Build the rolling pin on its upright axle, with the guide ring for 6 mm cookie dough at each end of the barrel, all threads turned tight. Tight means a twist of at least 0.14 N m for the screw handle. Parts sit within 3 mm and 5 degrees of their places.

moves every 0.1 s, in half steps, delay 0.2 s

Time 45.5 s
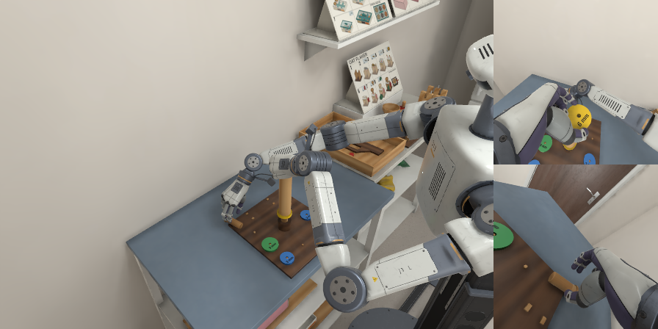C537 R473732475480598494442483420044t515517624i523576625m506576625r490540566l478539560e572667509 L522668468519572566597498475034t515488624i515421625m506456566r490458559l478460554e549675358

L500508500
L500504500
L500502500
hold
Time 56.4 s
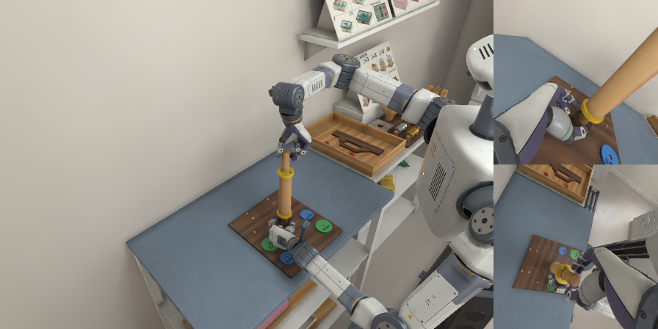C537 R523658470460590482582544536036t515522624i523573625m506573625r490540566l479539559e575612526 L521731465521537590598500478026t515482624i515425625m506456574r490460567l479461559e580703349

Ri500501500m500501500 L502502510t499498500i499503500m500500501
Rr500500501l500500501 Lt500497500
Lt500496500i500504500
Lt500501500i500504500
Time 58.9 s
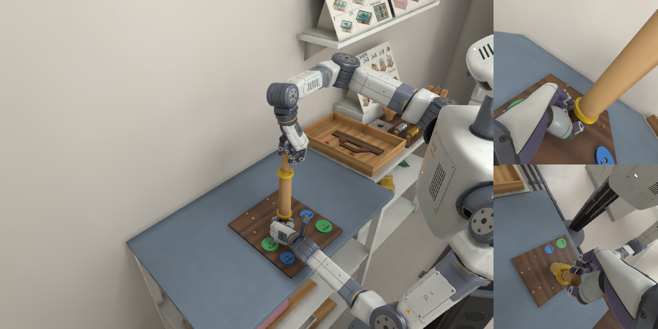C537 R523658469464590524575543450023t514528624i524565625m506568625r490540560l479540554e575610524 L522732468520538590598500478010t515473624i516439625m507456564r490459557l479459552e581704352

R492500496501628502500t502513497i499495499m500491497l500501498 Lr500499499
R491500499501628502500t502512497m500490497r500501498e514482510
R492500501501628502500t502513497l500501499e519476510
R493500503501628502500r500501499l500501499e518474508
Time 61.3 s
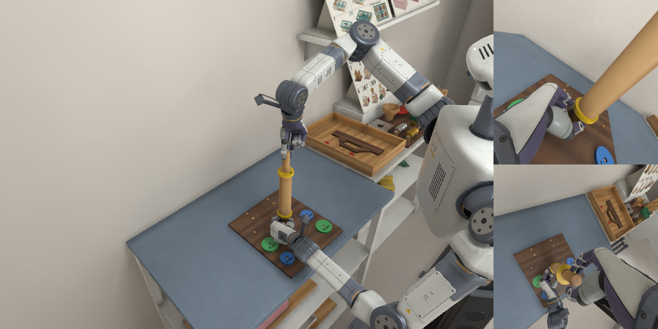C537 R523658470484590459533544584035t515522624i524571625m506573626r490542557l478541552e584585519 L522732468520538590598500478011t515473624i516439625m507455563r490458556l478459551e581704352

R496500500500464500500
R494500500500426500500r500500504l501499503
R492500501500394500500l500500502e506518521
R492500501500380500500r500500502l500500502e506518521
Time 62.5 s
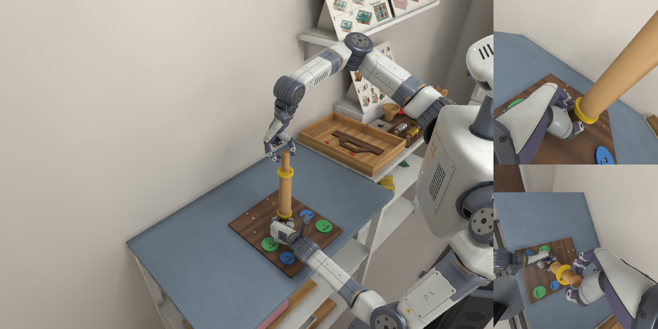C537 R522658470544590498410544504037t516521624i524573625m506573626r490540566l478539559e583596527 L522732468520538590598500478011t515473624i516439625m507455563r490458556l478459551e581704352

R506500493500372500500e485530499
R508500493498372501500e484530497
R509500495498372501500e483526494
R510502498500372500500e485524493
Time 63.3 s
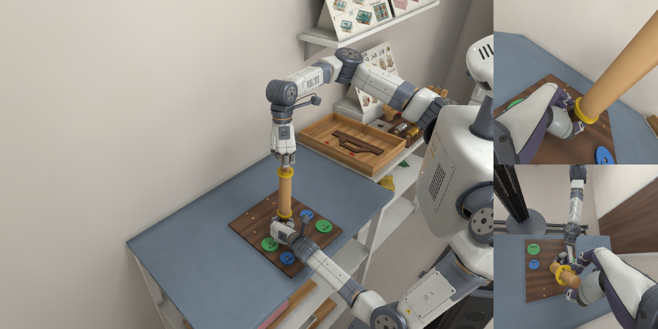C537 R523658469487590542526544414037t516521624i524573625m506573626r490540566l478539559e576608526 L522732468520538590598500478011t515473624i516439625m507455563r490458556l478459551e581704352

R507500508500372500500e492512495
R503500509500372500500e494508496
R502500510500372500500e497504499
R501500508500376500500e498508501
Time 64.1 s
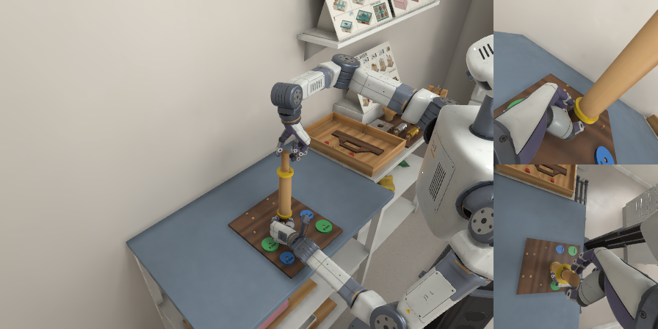C537 R523658470459590485585544530037t516521624i524573625m506573626r490540566l478539559e575612525 L522732468520538590598500478011t515473624i516439625m507455563r490458556l478459551e581704352

hold
hold
Rt499504500i500496500m500495500
hold
Rt500504500i500495500m500494500
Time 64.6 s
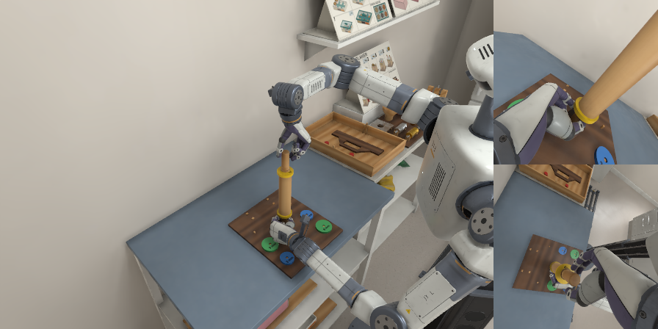C537 R523658470460590482582544536036t515521624i524572625m506572626r490540566l478539559e575612525 L522732468520538590598500478011t515473624i516439625m507455563r490458556l478459551e581704352

Rt500504500i500495500m500495500
Rt500504500m500497500
Rt500504499i499498499m500498499
Rt502517495i498492498m500492497r500500497l500500498
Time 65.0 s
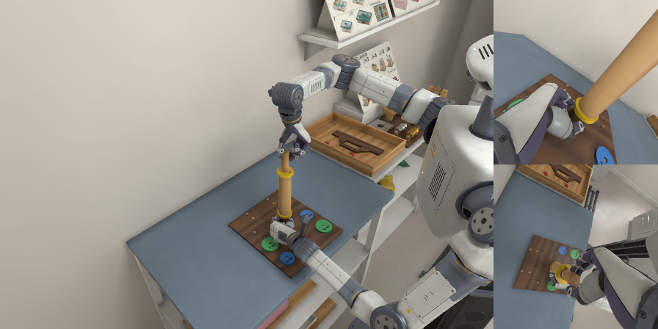C537 R523658470460590482582544536026t515526624i524567625m506566626r490540566l478539559e575612525 L522732468520538590598500478011t515473624i516439625m507455563r490458556l478459551e581704352

Rt503528490i498487496m499487494l501500497
R500500500500518500500t502522493i499489497m499489495r500500497
R501500497500556500500t501517495i499490497m500490496r500500497l501501498
R500500494500592500500t502517495i498489497m500490496r500500497l501501498e498492494
R499500492501614502500t503518494r500500497l500500498 Le497498499
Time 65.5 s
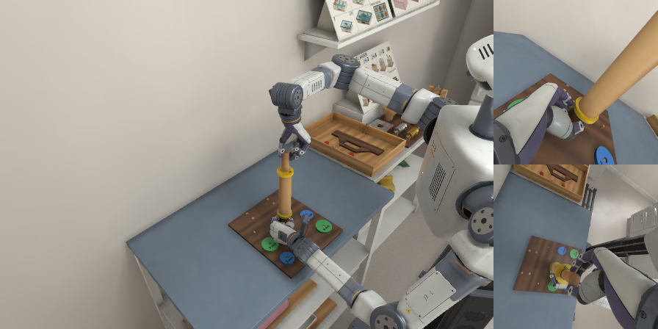C537 R523658470458590489587543522022t514529624i524567625m505565625r490540563l479539556e575612525 L522732468520538590598500478011t515473624i516439625m507455563r490458556l478459551e581704352

R497500493501622502500r500500497l500500498
R495500493499626503500t502517495m500490497l500500498
R493500494499628503500i498490497m501491497r500501497l500501498e509490507
R494500496500628500500e511484507
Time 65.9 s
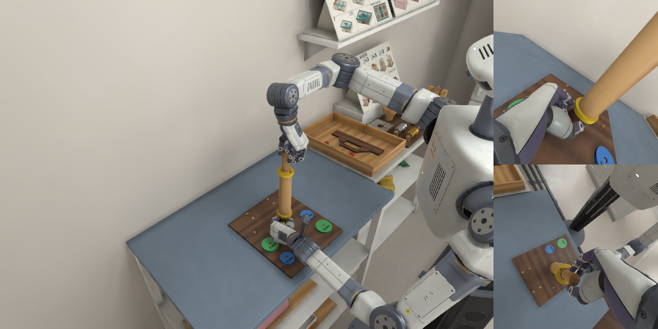C537 R523658470464590524575544451022t515528624i524567625m505565625r490540559l479540554e575611524 L522732468520538590598500478011t515473624i516439625m507455563r490458556l478459551e581704351

R492500496500626500500t502516496i499491498l500501498
R491500499501628502500t502515496m500492497r499501498e514482510
R490500502501628502500t502514496i499492498l500501499e517476511
R493500503501626502500m500493497r499501499e519474510
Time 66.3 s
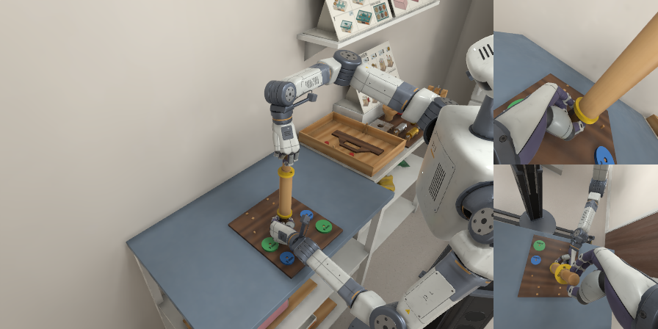C537 R522658469497590543507543410023t514528624i524566625m506565625r490541557l478541551e577608526 L522732468521538590598500478011t515473624i516439625m507455563r490458556l478459551e581704351

R493500505503628501500t502511497i498494498m500494498r500502499e518474508
R494500507502628499500t502509498i498495499m500495498e519470506
R494500507500628500500t502508498i499496499m500496499e516472503
R496500508500628500500t502509498i499495499e515470501
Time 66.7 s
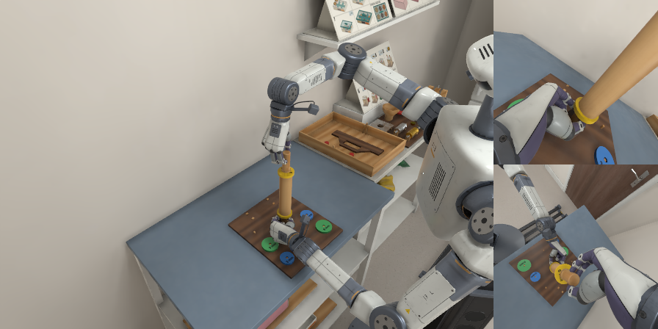C537 R522658470532590530435544438023t514527624i524566625m506565625r490543556l478542551e581602528 L522732468520538590598500478011t515473624i516440625m507455563r490458556l478459551e581703351

R499500509500630500500
R500500511500630500500e512466491
R502500510502628499500t503509498m500495498e508466486
R503500507501626497500t503510498e504468483
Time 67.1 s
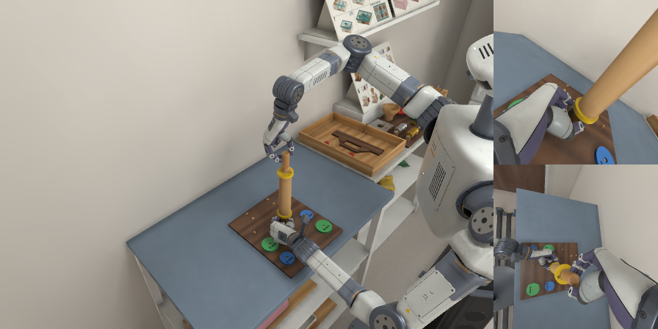C537 R522658470543590498410543502023t514527624i524567625m506565625r490543556l478542551e583598528 L522732468520538590598500478011t515473624i516439625m507455563r490458556l478459551e580703351

R507500506499628498500e502470482
R508500505500628500500e501472480
R508500505500628500500e498474477
R509500501500630500500e492476473
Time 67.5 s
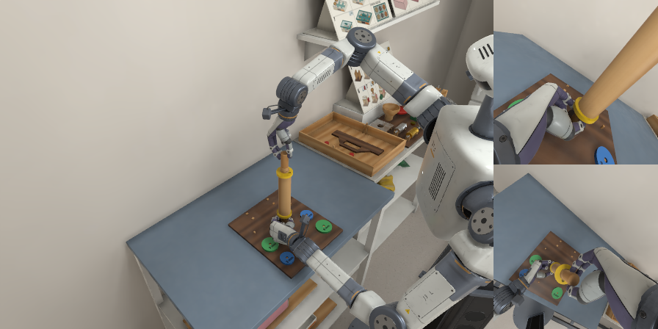C537 R522658471526590465446544572023t515527624i524567625m506565625r490543556l478542551e585591525 L522732468521538590598500478011t515473624i516439625m507455563r490458556l478459551e580704351

R506500500499616498500t501506499i499497499m500497499e493480475
R506500500499588498500t500501500i500499500m500499500
R504500500500558500500t500498500i500502500m500502500
R503500501500528500500t500496500i500504500m500504500
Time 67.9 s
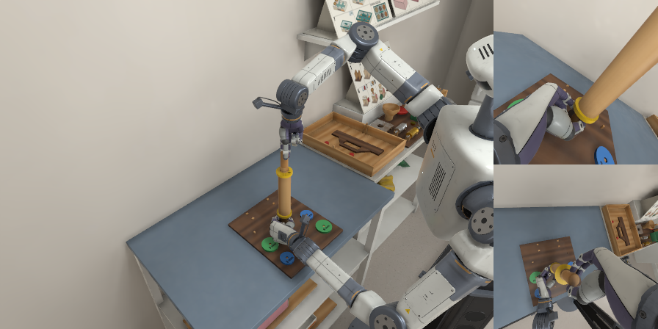C537 R522658470489590458522544587024t515527624i524567625m506565625r490543556l478542551e584586520 L522732468521538590598500478011t515473624i516439625m507455563r490458556l478459551e581704351

Rt501495500i500506500m500508500r500499502l500499501
Rt501495500r500498504l501498503
Rt500497500i500502500r500496505l501497504
R500500500500494500500t500499500r500498506l501499505
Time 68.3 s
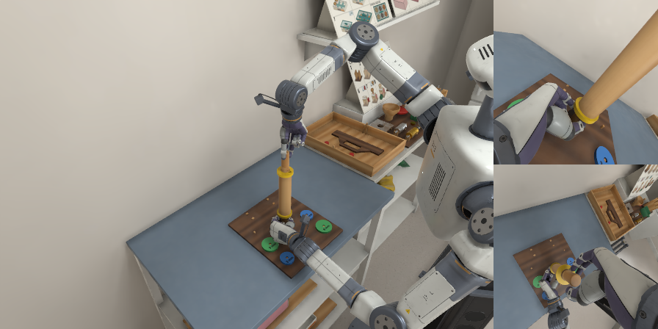C537 R523658471484590460533543584035t515522624i524572625m506572625r490542557l478541552e584586519 L522732468520538590598500478011t515473624i516439625m507455563r490458556l478459551e581704351

R498500501500464500500r500499504
R494500500500426500500r500499503l500499503e504512516
R492500501499396498500r500500502l500500502
R491500499500380500500r500500502l500500502e504520522
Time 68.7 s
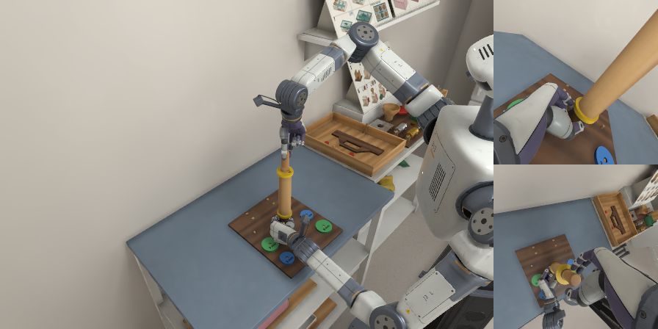C537 R522658471494590457512544589037t515521624i524573625m506573625r490540563l479539557e584587521 L522732468520538590598500478011t515473624i516439625m507455563r490458556l478459551e581704352

R490502497500374500500e504522522
R492500495500370500500r500500502e501526521
R493500494500372500500e499530520
R495500491500372500500e497528516
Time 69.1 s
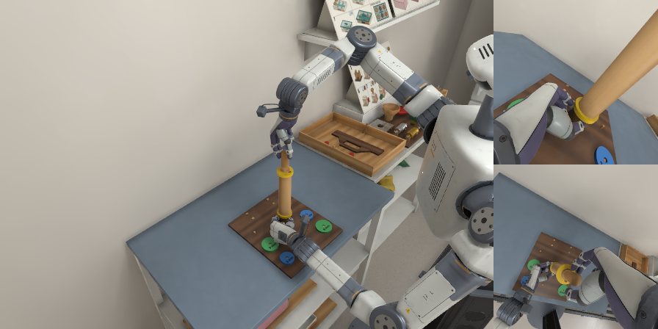C537 R522658470530590468440544567037t515521624i524573625m506573625r490540565l478539559e584592525 L522732468520538590598500478011t515473624i516439625m507455563r490458556l478459551e581704351

R498500490500374500500l500500501e493528511
R499500492498372501500e490530508
R502500493498372501500e490532508
R505500492500372500500
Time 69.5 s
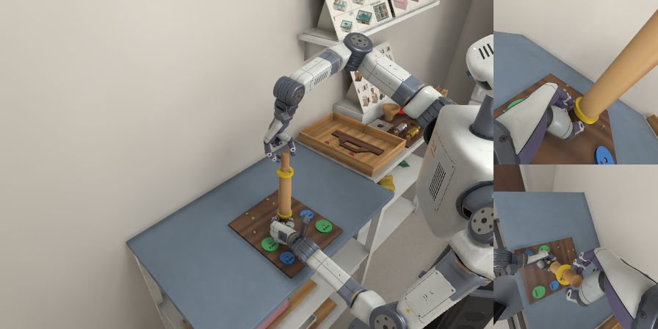C537 R522658470544590503410544494037t515521624i524573625m506573625r490540566l478539560e583598527 L522732468520538590598500478011t515473624i516439625m507455563r490458556l478459551e581704351

R505500492500372500500
R506500493500372500500e483526496
R507502497500372500500e485522493
R510500498500372500500e484520491
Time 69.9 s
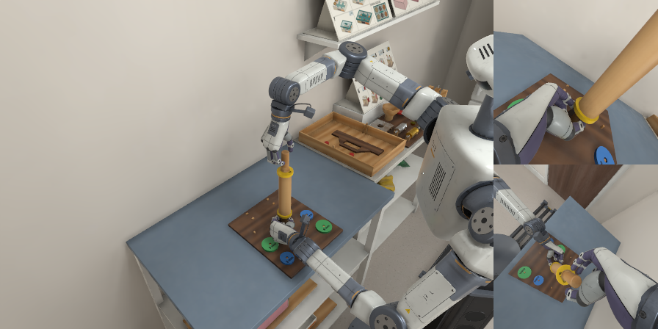C537 R522658470525590536449544427037t515521624i524573625m506573625r490540566l478539560e579604527 L522732468520538590598500478011t515473624i516440625m507455563r490458556l478459551e581704351

R511500500500372500500e484522491
R509500501500372500500e486518492
R510502503500372500500e489516493
R508500505499372498500e488514492
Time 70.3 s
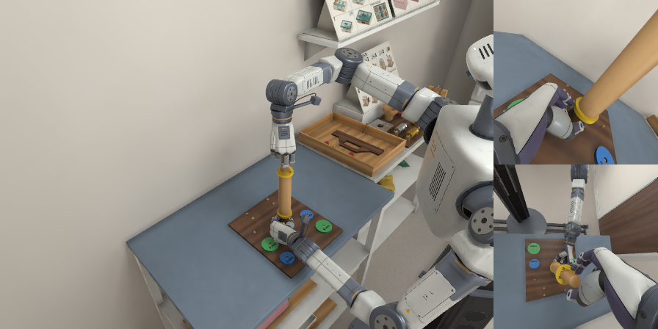C537 R523658470487590542526544414037t515521624i524573625m506573625r490540566l478539560e577608526 L522732468520538590598500478011t515473624i516439625m507455563r490458556l478459551e581704351

R507500508499372498500e492514495
R503500509500372500500e495510498
R502500510500372500500e498508501
R500500511500374500500e501506504
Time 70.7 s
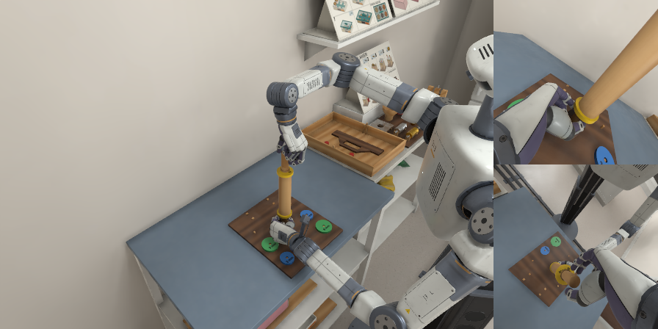C537 R523658470459590516583544466037t515521624i524573625m506573625r490540566l478539560e575611525 L522732468520538590598500478011t515473624i516439625m507455563r490458556l478459551e581704351

R499502509502398499500
R498500505502426499500
R498500501500460500500
R500500500500484500500
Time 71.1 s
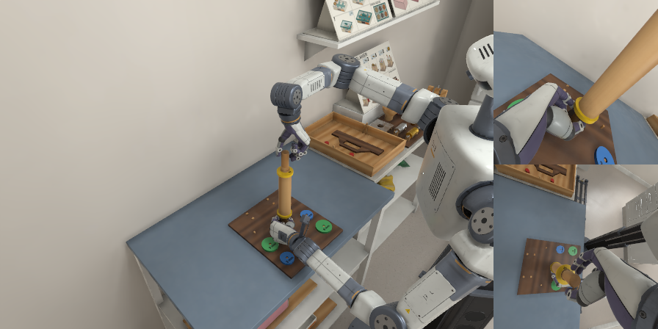C537 R523658470459590485585544530037t515521624i524573625m506573625r490540566l478539560e575612525 L522732468520538590598500478011t515473624i516439625m507455563r490458556l478459551e581704351

hold
hold
hold
hold
R499500503t500505500i500495500m500495500
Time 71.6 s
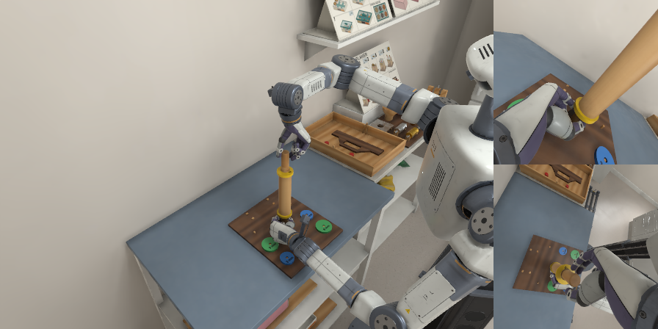C537 R523658470460590482582544536037t515521624i524573625m506573625r490540566l478539560e575612526 L522732468520538590598500478011t515473624i516439625m507455563r490458556l478459551e581704351

hold
Rt500505500m500495500 Li507533483
Rt500504500i499496500m500496500
Rt500506499m500497499r500501499l501500499
Rt502520494i498490497m499491496r500500498l501500498
R500500500500506500500t503532488i498485495m499485494r500500497l501500497
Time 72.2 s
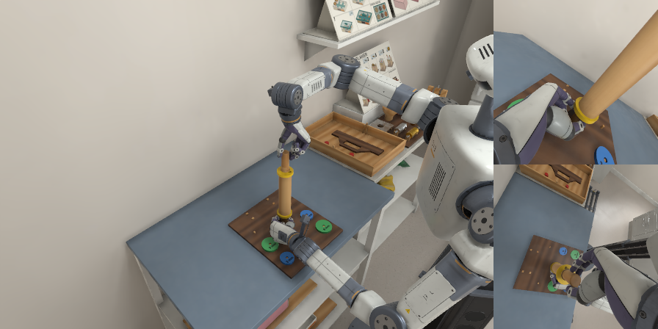C537 R523658471460590483582544536026t515526624i524567625m506567625r490540566l478539560e575612526 L522732468520538590598500478011t515473624i516439625m507455563r490458556l478459551e581704351

R501500497500540500500t503528490i498487496m499486495r500500497
R500500494498580501500t503526491m500485495r500500497l501500497e499492496
R498500490498608501500t503524492i499489497r500500497
R497500491501620502500t503521493i499490497m500487495r500500497l500500498
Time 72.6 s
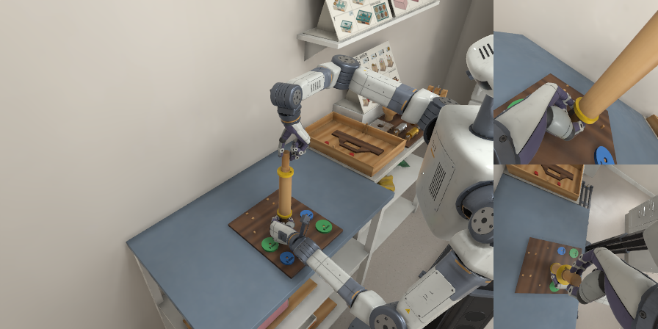C537 R523658471457590494589543513023t515529624i523565625m506568625r490540563l479539557e575612525 L522732468520538590598500478011t515473624i515439625m507455563r490458556l478459551e581703351

R497500493501624502500t502519494i499492498m500489496r500500497l500500498e505492502
R495500493501628502500t502516495i499493498m500490496l500500498e508488505
R494500496501628502500t502514496i499494499m500491497r500501497l500501498e512486508
R492500496501628504500t502513496m500492497l500501498
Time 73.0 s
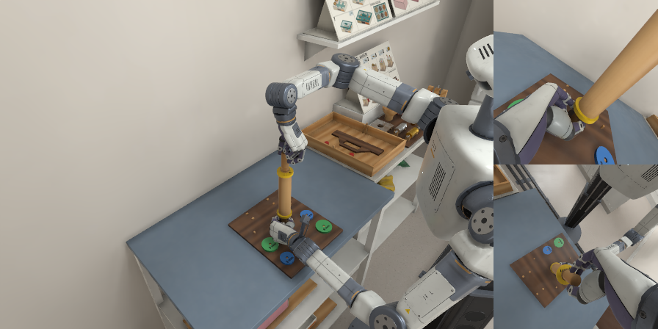C537 R523658470468590529568543441023t514528624i524565625m506568625r490540559l479540554e575610524 L522732468521538590598500478011t515473624i515439625m507455563r490458556l478459551e581704351

R491500499501628504500t502513497i499495499m500491497e515484511
R491500499501628502500t502512497r499501499l500501499e517478511
R492500501501628502500l500501499e519474510
R491500503501628502500e518474508
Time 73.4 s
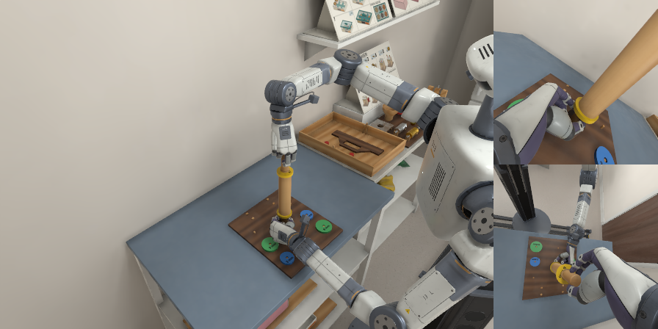C537 R522658470503590544496544410024t514528624i524565625m506568625r490541557l479541552e578607526 L522732468521538590598500478011t515473624i515439625m507455563r490458556l478459551e581703351

R492500507500628500500m499492498r500501499e518476508
R495500508500626500500e517472504
R496500508502628499500r500502499e518468502
R497500510502628499500t502512497i499496499
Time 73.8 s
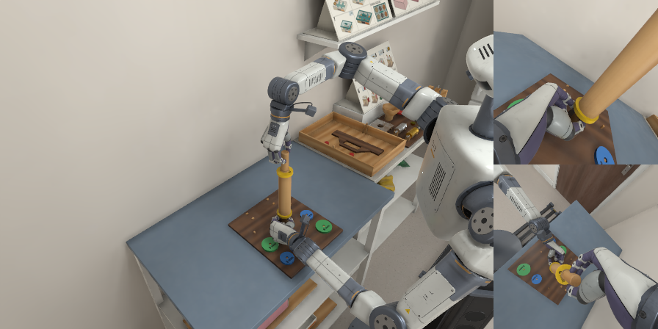C537 R522658470536590525427543447024t514528624i524565625m506567625r490542556l478541551e581602528 L522732468521538590598500478011t515473624i515439625m507455563r490458556l478459551e581704351

R499500509502628499500e513468495
R502500510500628500500e509466490
R503500507500626500500t502511497m500493497e506468487
R505500507499628498500e502470482
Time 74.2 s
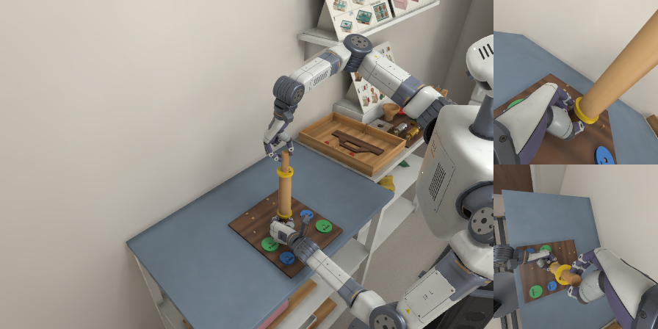C537 R522658471542590488413543525024t514528624i524565625m506567626r490543556l478541551e584596527 L522732468521538590598500478011t515473624i515439625m507455563r490458556l478459551e581704351

R507500506499628498500e499472479
R508500505499628498500t502512497i499495499e498472477
R510500503499628498500t502514496m500492497e495476476
R509500501499624498500t502511498i499496499m500493498e493478475
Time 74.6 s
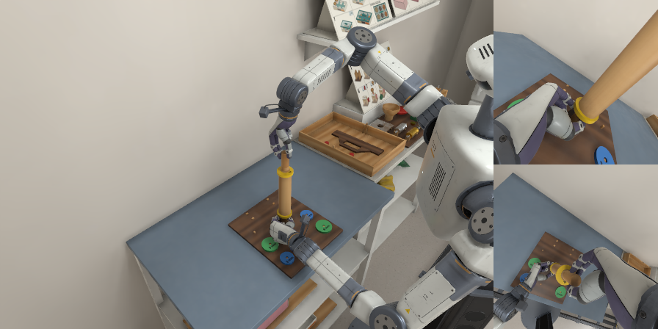C537 R522658471517590459465544583024t515528624i524565625m506567625r490543556l478541551e585590524 L522732468521538590598500478011t515473624i516439625m507455563r490458556l478459551e581703351

R506500500499602498500t501504499i500499499m500498499
R504500499500570500500t500499500i500501500m500501500
R502500499500538500500t500497500i500503500m500503500
Rt500495500i500505500m500505500
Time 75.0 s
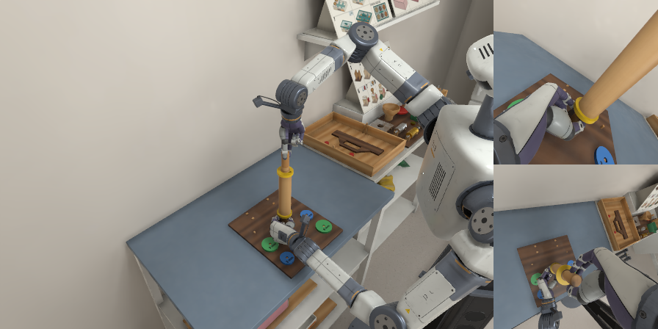C537 R522658471486590459527544586025t514527624i524566625m506568625r490543556l478541551e584586520 L522732468521538590598500478011t515473624i516439625m507455563r490458556l478459551e581703351

Rt501494500i500507500m500506500r500498504l500500503
Rt501496500i500505500m500503500r500499503l500499503
Ri500502500r500498507l501497504
R498500501500478500500r500500504l501498505
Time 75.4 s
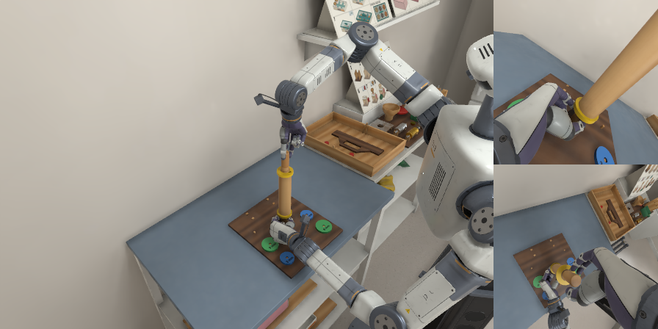C537 R522658471484590459533544584037t515521624i524573625m506574625r490542559l478541553e584586520 L522732468520538590598500478011t515473624i515439625m507455563r490458556l478459551e581703351

R496500501500440500500r500500504l500500503
R494500502499406498500r500500502l500500503e504516518
R492500501499384498500r500500502
R490500497500376500500e505520519
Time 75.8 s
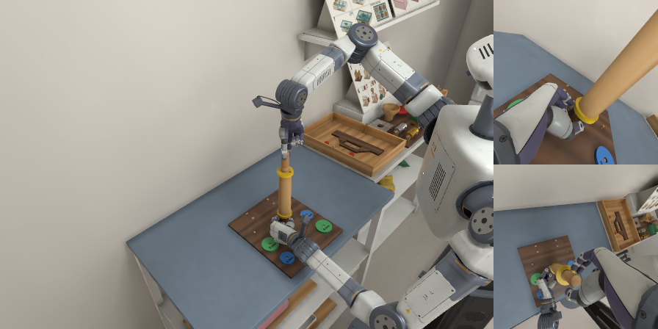C537 R522658471500590456501544590037t515521624i524573625m506573625r490541564l478540558e584588522 L522732468520538590598500478011t515473624i516439625m507455563r490458556l478459551e581704351

R492502495501374502500r500500502l501500501e503522520
R493500492500372500500r500499501e501526519
R495500493500372500500r500499501l500500501e497528516
R497500493500372500500e494530513
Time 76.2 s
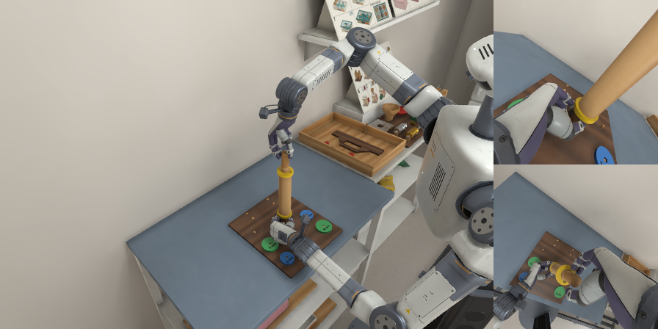C537 R522658471534590472431544558037t515521624i524573625m506573625r490541566l479539559e584593526 L522732468520538590598500478011t515473624i515439625m507455563r490458556l478459551e581704351

R499500492498372501500e493530511
R501500491498372501500e489530506
R503500490500374500500e486530503
R505500492500374500500e485528499
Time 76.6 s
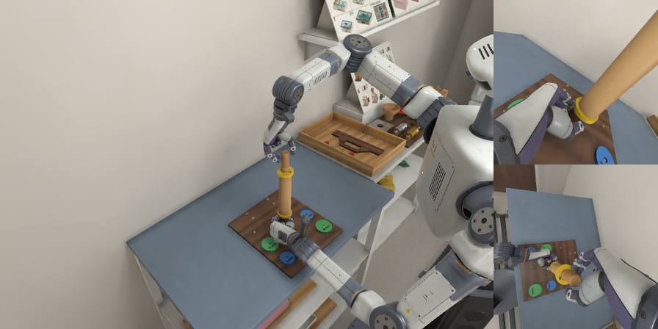C537 R522658470543590509412544481037t515521624i524573625m506573625r490540566l478539560e583599528 L522732468520538590598500478011t515473624i515439625m507455563r490458556l478459551e581704351

R506502493500372500500e484528497
R507502495498372501500e483528496
R507500497500372500500e482526492
R510500498500372500500e484522491
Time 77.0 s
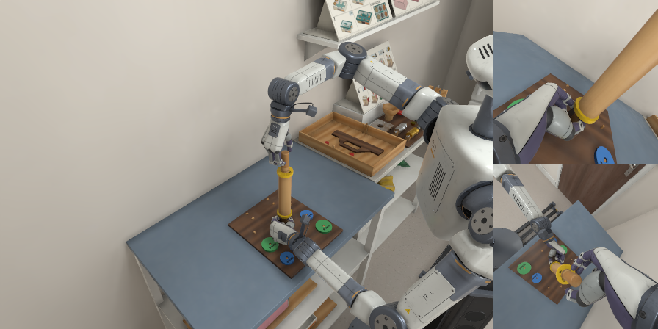C537 R522658470520590539459544420037t515521624i524573625m506573625r490540566l478539560e579605527 L522732468520538590598500478011t515473624i516439625m507455563r490458556l478459551e581703351

R511500500500374500500e486520492
R510500503500372500500e489518493
R508500505500372500500e489516493
R507500506500372500500e492512495
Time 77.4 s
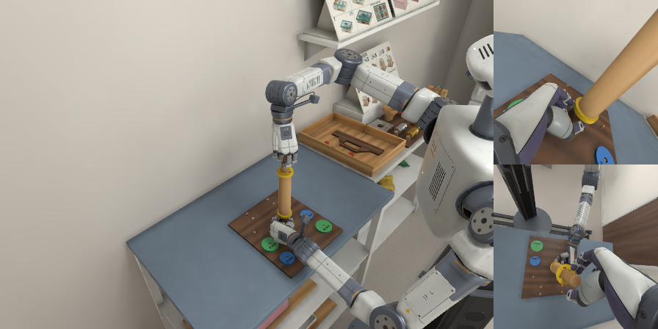C537 R523658470481590540537544418037t515521624i524573625m506573625r490540566l478539560e576609526 L522732468520538590598500478011t515473624i516439625m507455563r490458556l478459551e581704351

R505500509500372500500e495510498
R502500510500374500500e495510498
R500500511501374497500e498508501
R499502509502388499500e501504502
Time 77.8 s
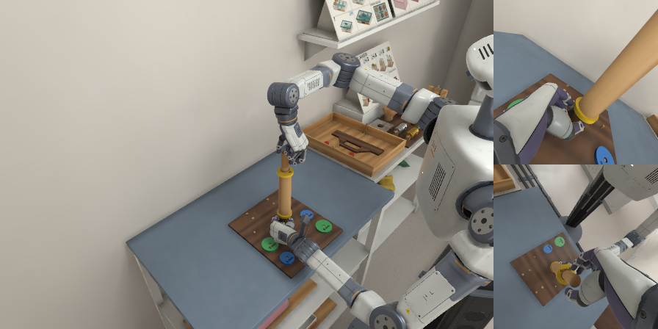C537 R523658470457590510587544478037t515521624i524573625m506573625r490540566l478539560e575611525 L522732468520538590598500478011t515473624i515439625m507455563r490458556l478459551e581704351

R500500506500414500500
R500500504500448500500
R498500501500476500500
hold
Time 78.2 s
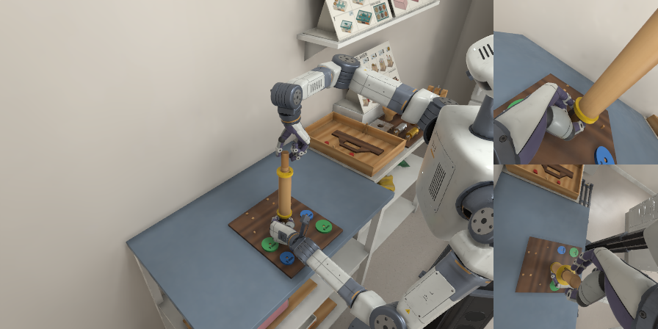C537 R523658471459590483583544533037t515521624i524573625m506573625r490540566l478539560e576612526 L522732468520538590598500478011t515473624i515439625m507455563r490458556l478459551e581704351

R500500500
hold
Rt500505500i500496500m501495500
R500500500
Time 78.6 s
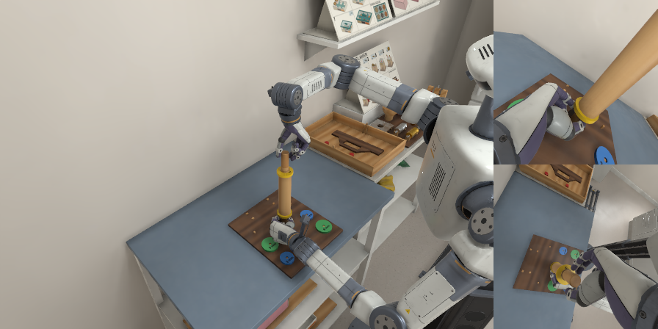C537 R523658471460590482582544536037t515521624i524573625m506573625r490540566l478539560e576613526 L522732468520538590598500478011t515473624i515439625m507455563r490458556l478459551e581704351

Ri500496500m500495500
Rt500504500i500496500m500495500
Ri500496500 Lt505463484
Rt501512497i499495499m500494498r500500499l501500499
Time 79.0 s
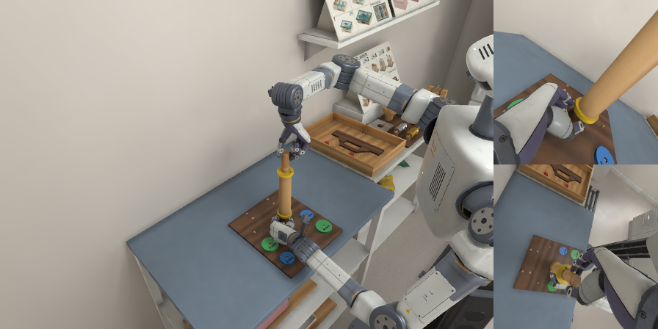C537 R523658471460590482582544536028t515525624i524568625m506568625r490540566l478539560e576613526 L522732468520538590598500478011t515473624i515439625m507455563r490458556l478459551e581704351

Rt502525492i498490497m499489495r500500497l501500497
Rt503531488i498487495m499486493
R500500500500506500500t502526491i499489497m499486494r500500497l501500497
R499500496500540500500i499489497m500484494r500500497l501500497
R500500494500578500500t503524492e499494496
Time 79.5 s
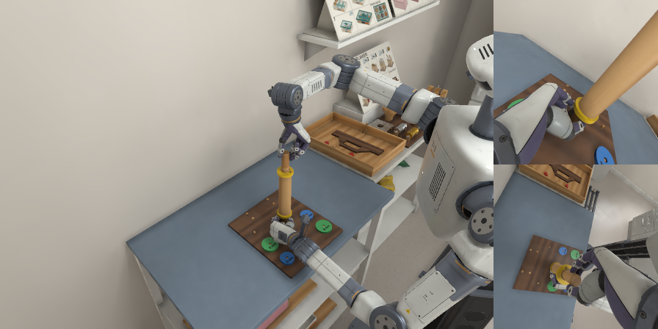C537 R523658471460590483583544536023t515529624i523565624m506568625r490540563l479539557e575613526 L522732468520538590598500478011t515473624i515439625m507455563r490458556l478459551e581704351

R498500490501608502500t503522493i498491498m500485495r500500497l500500498
R497500491499620503500t503520494i498492498m499488496r500500497l500500498e502492499
R497500491499626503500t503517495i499493498l500500498e506492504
R495500493501630502500t502515496i499494499m500490497r500501498l500501498e508488505
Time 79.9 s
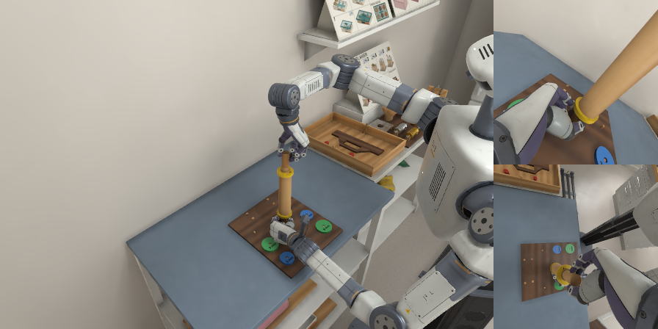C537 R523658470457590503590543495023t515528624i524565625m506568625r490540561l479539555e575612524 L522732468520538590598500478010t515473624i515439625m507455563r490458556l478459551e581704351

R493500494501628502500t502513496i499495498r500501498e509488507
R490500497501628502500t502513497i499496499e512488510
R491500499501628502500t502512497r499501499l500501499e515484511
R492500501501628502500t502513497i499495499e517480511
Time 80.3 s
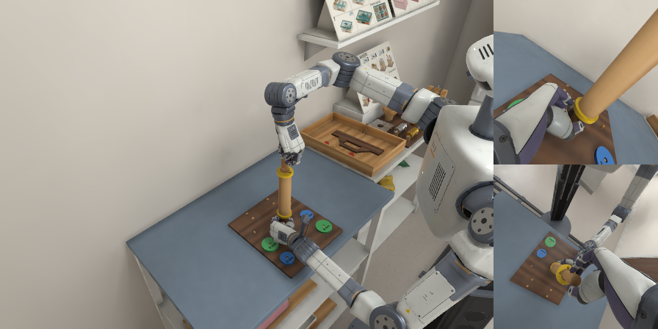C537 R522658470479590538545543422024t515528624i524565625m506568626r491541557l479540552e576609525 L522732468521538590598500478010t515473624i515439625m507455563r490458556l478459551e581703351

R492500501501626502500t502515496r499501499l500501499e516478509
R491500503501628502500t502510498i499497499m500492497r500502499l500501499e519476510
R492500507502628499500t502509498e517472506
R495500508502626499500e517472504
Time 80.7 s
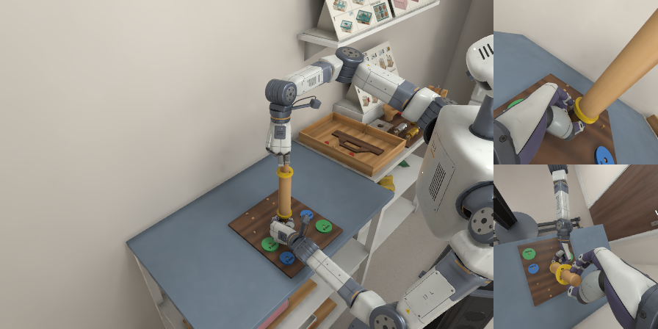C537 R522658470517590540466543417024t515528624i524565625m506568626r490542556l478541551e579605527 L522732468521538590598500478010t515473624i515439625m507455563r490458556l478459551e581704351

R496500508502628499500e516472503
R496500508500628500500
R499500509500628500500e513466495
R502500510500628500500t501511497e511464489
